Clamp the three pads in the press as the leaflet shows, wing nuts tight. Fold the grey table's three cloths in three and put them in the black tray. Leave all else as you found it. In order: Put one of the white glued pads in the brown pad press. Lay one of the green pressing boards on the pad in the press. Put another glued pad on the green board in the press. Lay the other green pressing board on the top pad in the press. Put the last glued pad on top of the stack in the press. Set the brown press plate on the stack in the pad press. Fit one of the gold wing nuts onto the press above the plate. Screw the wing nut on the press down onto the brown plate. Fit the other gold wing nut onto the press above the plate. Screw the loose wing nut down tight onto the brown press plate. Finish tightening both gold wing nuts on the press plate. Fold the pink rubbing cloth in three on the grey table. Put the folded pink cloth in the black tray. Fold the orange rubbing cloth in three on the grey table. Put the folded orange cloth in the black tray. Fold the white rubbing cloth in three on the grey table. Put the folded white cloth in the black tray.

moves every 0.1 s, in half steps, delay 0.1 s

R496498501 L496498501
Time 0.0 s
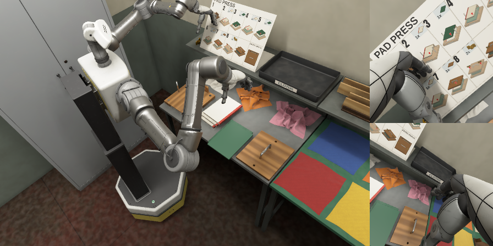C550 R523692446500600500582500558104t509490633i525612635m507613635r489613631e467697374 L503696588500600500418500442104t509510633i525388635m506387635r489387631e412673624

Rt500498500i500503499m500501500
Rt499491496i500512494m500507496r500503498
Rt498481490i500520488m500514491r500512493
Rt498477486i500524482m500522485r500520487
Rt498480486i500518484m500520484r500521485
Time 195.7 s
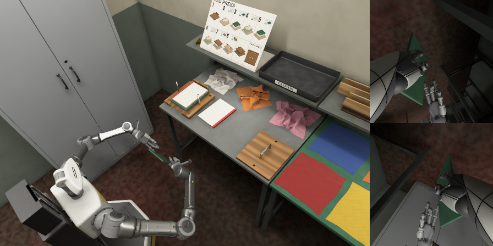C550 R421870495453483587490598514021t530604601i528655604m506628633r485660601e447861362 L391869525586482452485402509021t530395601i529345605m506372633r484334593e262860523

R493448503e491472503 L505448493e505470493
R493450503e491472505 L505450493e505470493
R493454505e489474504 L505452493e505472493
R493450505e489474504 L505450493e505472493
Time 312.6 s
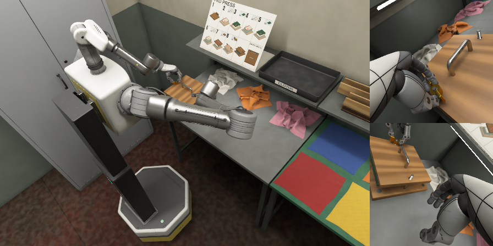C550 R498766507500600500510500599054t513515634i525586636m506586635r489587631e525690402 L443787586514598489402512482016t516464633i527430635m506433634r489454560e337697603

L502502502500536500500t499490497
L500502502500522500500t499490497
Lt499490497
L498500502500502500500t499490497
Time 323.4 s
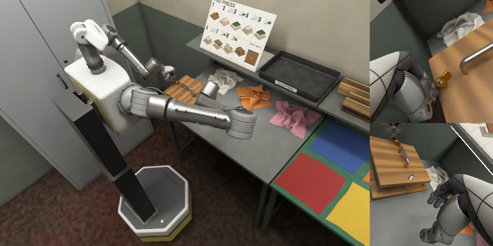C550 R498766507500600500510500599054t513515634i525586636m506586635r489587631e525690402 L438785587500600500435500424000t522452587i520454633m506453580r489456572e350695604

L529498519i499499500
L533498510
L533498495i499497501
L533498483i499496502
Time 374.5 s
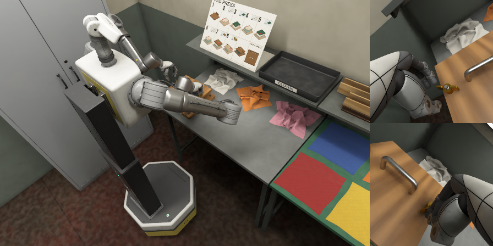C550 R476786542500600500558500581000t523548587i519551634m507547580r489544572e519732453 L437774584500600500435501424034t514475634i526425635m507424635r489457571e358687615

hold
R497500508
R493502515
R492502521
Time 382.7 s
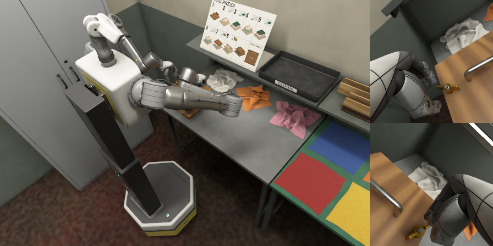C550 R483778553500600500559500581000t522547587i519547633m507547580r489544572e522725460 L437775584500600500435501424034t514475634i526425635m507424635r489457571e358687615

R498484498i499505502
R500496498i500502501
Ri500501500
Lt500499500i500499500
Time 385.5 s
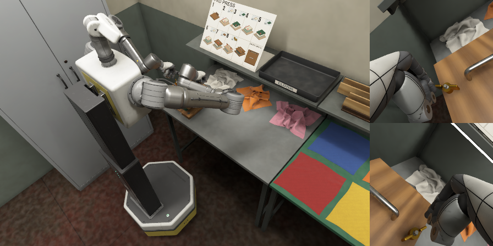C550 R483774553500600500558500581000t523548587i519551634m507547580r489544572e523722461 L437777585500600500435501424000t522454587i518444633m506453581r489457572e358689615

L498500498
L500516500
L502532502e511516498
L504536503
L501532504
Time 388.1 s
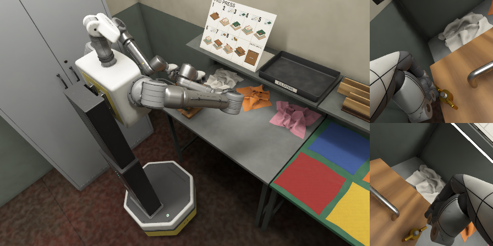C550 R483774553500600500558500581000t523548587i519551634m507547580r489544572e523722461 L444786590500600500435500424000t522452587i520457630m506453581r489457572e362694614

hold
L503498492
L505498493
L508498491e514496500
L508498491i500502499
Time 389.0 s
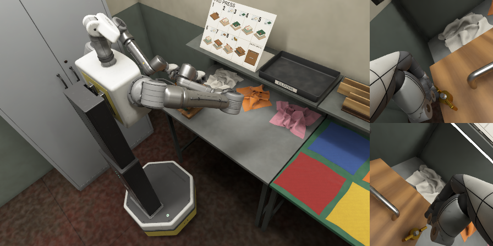C550 R483774553500600500558500581000t523548587i519551634m507547580r489544572e523722461 L444786590500600500435500424000t522453587i521459630m506453581r489457572e363693615

L494498497500486500500i500501499
L490500500500478500500
L488500502500474500500i500499500
L488500500500472500500i499497501
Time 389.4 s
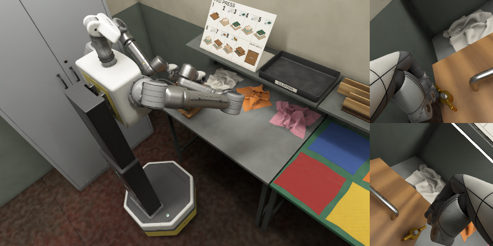C550 R484774553500600500559500581000t523548587i519551634m507547580r489544572e523722461 L443786591500600500446500416000t522453587i521459629m506453581r489457572e363695614

L492498499500470500500i499494503e521512495
L495498495502468502500i498492504
L497498495502470502500i499493503
L499498496502474500500i499495502
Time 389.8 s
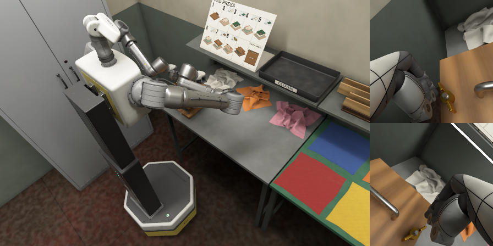C550 R483774553500600500558500581000t523548587i519551634m507547580r489544572e523722461 L441786591500600500465500406000t522452587i519451633m506453581r489457572e367698613

L501498496500476500500
L499498496500478500500
L501498496502480500500
L500498498502484502500e519506497
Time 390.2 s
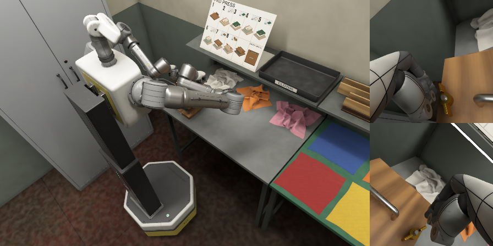C550 R483774553500600500558500581000t523548587i519551634m507547580r489544572e523722461 L441786590501600500479500402000t522452587i519448635m506453581r489457572e369701612

L500498498500488502500
L500498498500494500500
hold
hold
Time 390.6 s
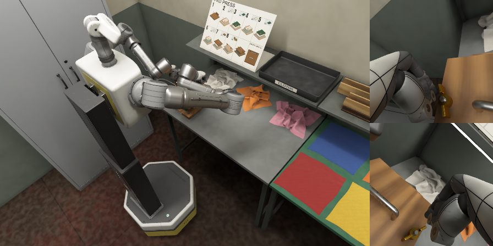C550 R483774553500600500558500581000t523548587i519551634m507547580r489544572e523722461 L441786590500600500486500401000t522452587i519448635m506453581r489457572e371702612

hold
L505498497
L511498496
L513498496
L511498498
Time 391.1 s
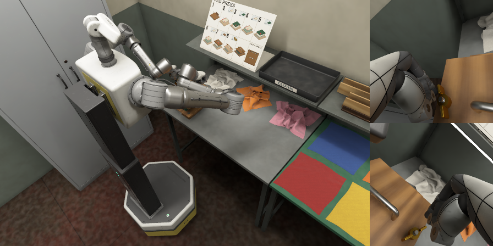C550 R483774553500600500558500581000t523548587i519551634m507547580r489544572e523722461 L443786590500600500486500401000t522452587i519448635m506453581r489457572e372702611

hold
hold
hold
Li500501500
L503498496
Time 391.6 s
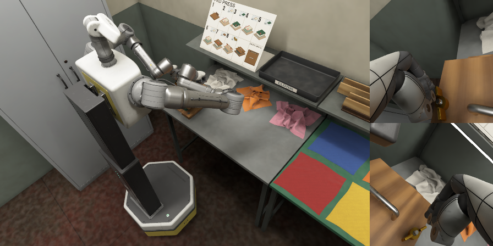C550 R483774553500600500558500581000t523548587i519551634m507547580r489544572e523722461 L444786590500600500486500401000t522452587i518448635m506453581r489457572e373702611

L505498497500504500500
L505498497500508500500
L507498495500512500500
L509498495500512500500i500502499
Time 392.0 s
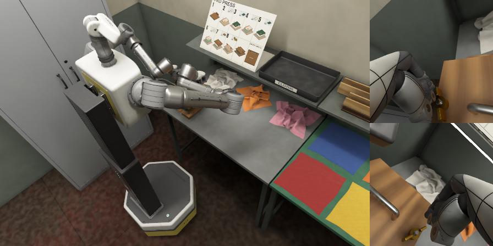C550 R483774553500600500558500581000t523548587i519551634m507547580r489544572e523722461 L444786590500600500482500402000t522452587i518448635m506453581r489457572e373702611

L507498495500508500500
hold
Li500501500
Li500499500
L505498493500502498500
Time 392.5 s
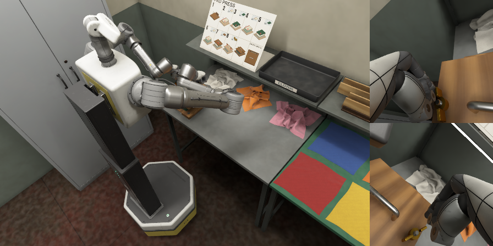C550 R483774553500600500558500581000t523548587i519551634m507547580r489544572e523722461 L444786590500600500478500402000t522452587i519449634m506453581r489457572e372701612

L507498493500510498500i500501500e506490501
L509498493500518500500i500499500
L509496493500522500500i500501500
L509498493500522500500
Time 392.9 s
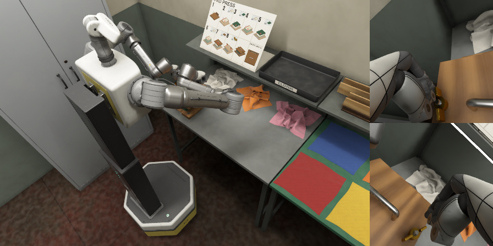C550 R483774553500600500558500581000t523548587i519551634m507547580r489544572e523722461 L445786590500600500471500404000t522452587i518447635m506453581r489457572e372699612

L509498493500516500500
hold
hold
Li501503499
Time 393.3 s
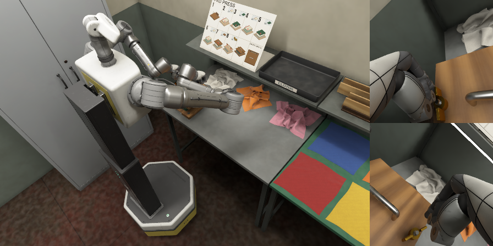C550 R483774553500600500558500581000t523548587i519551634m507547580r489544572e523722461 L446786590500600500463500407000t522452587i518447635m506453581r489457572e371699613

hold
L507498493500510500500
L510496491500518500500i501504499
L510496491500524498500
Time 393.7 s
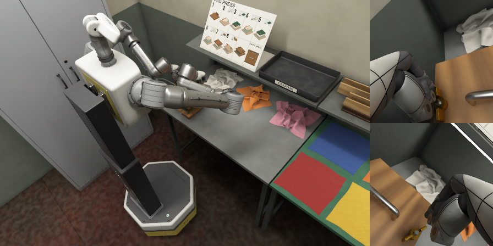C550 R483774553500600500558500581000t523548587i519551634m507547580r489544572e523722461 L446786590499600500459500409000t522452587i519447635m506453581r489457572e370698613

L510498491500522498500
L508498489500514500500
hold
hold
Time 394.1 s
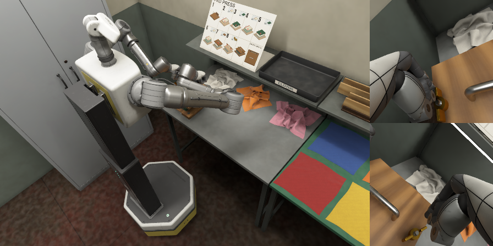C550 R483774553500600500558500581000t523548587i519551634m507547580r489544572e523722461 L446786590499600500449500414000t522452587i519448635m506453581r489457572e369697613

L508496489498510498500i500504499
L508496489498518498500e500488502
L508496487500520500500
L508496487500520500500
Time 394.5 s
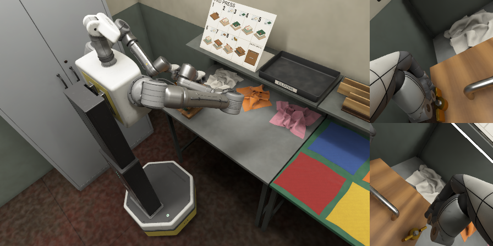C550 R483774553500600500558500581000t523548587i519551634m507547580r489544572e523722461 L447786590500600500442500418000t522452587i518447635m506453581r489457572e368695614

hold
Li501505498
Li501506498
hold
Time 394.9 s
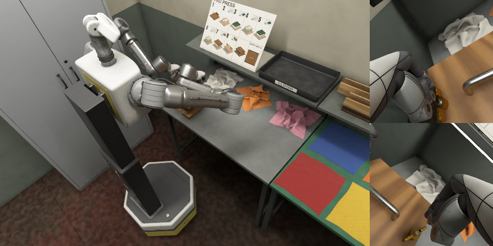C550 R483774553500600500558500581000t523548587i519551634m507547580r489544572e523722461 L447786589500600500437500422000t522452587i518447635m506453581r489457572e367694614

L508498489500504500500
L508498487500510500500
L509496485500516500500i501506498
L509496485500520500500
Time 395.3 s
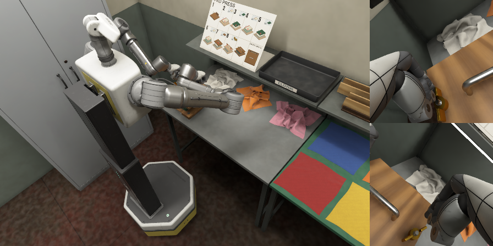C550 R483774553500600500558500581000t523548587i519551634m507547580r489544572e523722461 L447786589500600500434500425000t522452587i518448635m506453581r489457572e367694614

L509496485500520500500
Li501506498
L507496485498506498500
Li501506498
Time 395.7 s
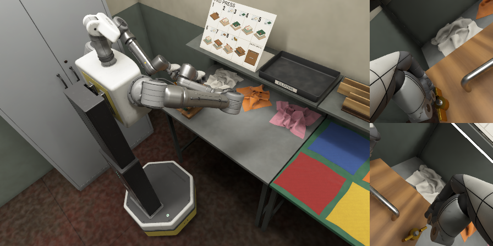C550 R483774553500600500558500581000t523548587i519551634m507547580r489544572e523722461 L448786589500600501427500431000t522452587i518448635m506453581r489457572e365693614

hold
hold
L507496483500510500500i501507498
L507496481500516500500
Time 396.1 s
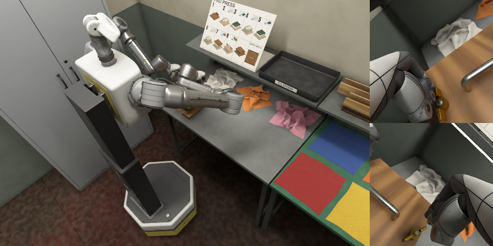C550 R483774553500600500558500581000t523548587i519551634m507547580r489544572e523722461 L448786589500600500426500433000t522452587i518448635m506453581r489457572e365692615

L509496481500520500500e506492501
L507496481498520500500i501507497e504486503
L507496481498514500500i501508497
hold
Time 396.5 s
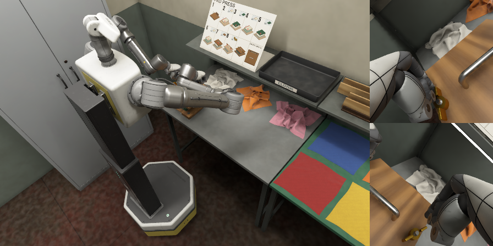C550 R483774553500600500558500581000t523548587i519551634m507547580r489544572e523722461 L448786589500600500419500441000t522452587i518448635m506453581r489457572e364690615

Li501509497
Li501508497
L505496483500504500500
L507496481500508500500
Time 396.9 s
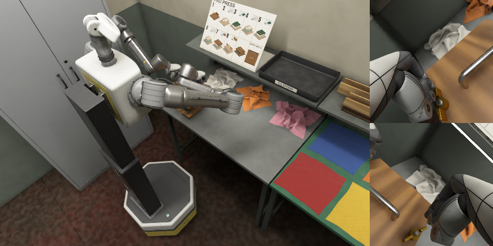C550 R483774553500600500558500581000t523548587i519551634m507547580r489544572e523722461 L448786589500600500419500442000t522452587i518448635m506453581r489457572e364690615

L508496479500514500500
L508496477498516500500
L506496477498516500500
hold
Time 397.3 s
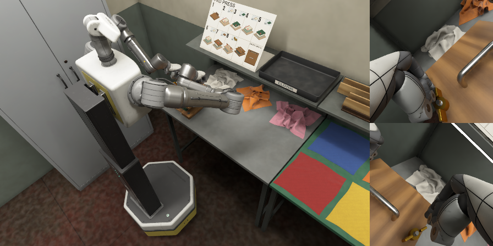C550 R483774553500600500558500581000t523548587i519551634m507547580r489544572e523722461 L449786588500600500414500449000t522452587i519449634m506453581r489457572e364689615

hold
L504496476500510500500
L504496474500516500500
L504496474498518498500
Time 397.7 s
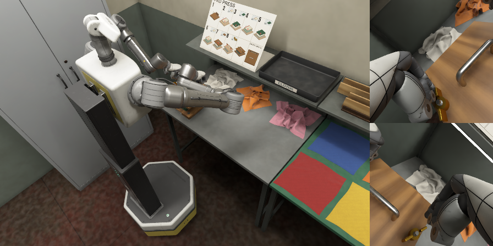C550 R483774553500600500558500581000t523548587i519551634m507547580r489544572e523722461 L449786588499600501411500454000t522452587i519448634m506453581r489457572e363688615

L504496474498516498500
L504496474498512500500
hold
hold
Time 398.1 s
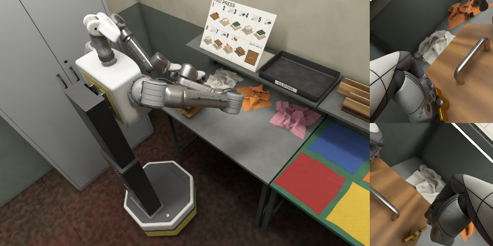C550 R483774553500600500558500581000t523548587i519551634m507547580r489544572e523722461 L449786588500600500408500460000t522452587i519448634m506453581r489457572e362688615

L503496482
L502496488
L499496496
L494496501i501506498
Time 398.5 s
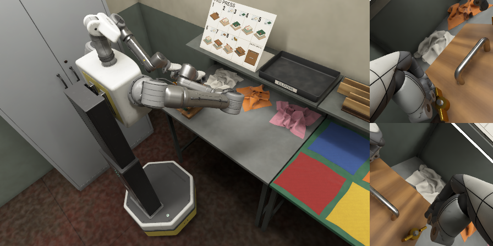C550 R483774553500600500559500581000t523548587i519551634m507547580r489544572e523722461 L449786588500600500408500461000t522452587i519450634m506453581r489457572e362687615

L489494506
L484488510e489482502
L486476510
L490464509i500498501
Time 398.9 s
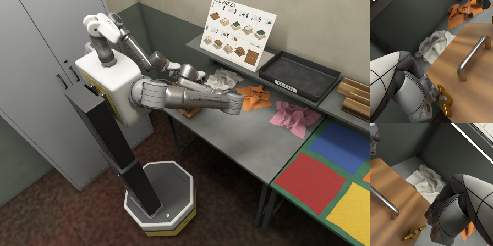C550 R483774553500600500559500581000t523548587i519551634m507547580r489544572e523722461 L447784590500600500408500461000t522453587i519453633m506453581r489457572e359684616

L493452503i500497501
L496444499
L499448496i499498501
L501460496
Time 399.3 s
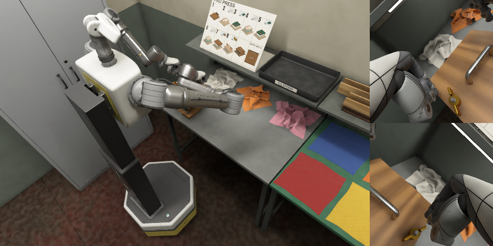C550 R483774553500600500558500581000t523548587i519551634m507547580r489544572e523722461 L446774591500600500408500461000t522453587i519451634m506453581r489457572e356676616

L500476498
Li500499500
L498498498
hold
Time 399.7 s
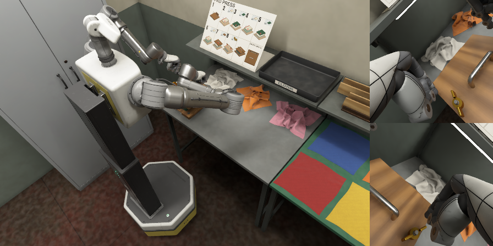C550 R483774553500600500558500581000t523548587i519551634m507547580r489544572e523722461 L446771591500600500408500461000t522452587i519449634m506453581r489457572e355674616

R498498498500502500500 Li500501500
R498502498500508500500
R499508496500518500500 Li500501500
R499514496500526500500 Li500499500
R500516498500530498500
